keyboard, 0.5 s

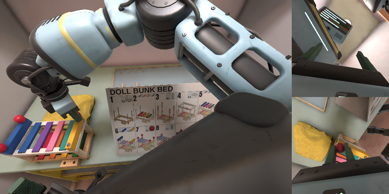R -255 371 223, 0 100 0, 68 0 -73, 26. L -145 243 -10, 17 -98 10, -93 -13 35, 110. Base. Head -30 50. Camera 549, 0 76 64, 100 0 0

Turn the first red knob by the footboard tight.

R> z10
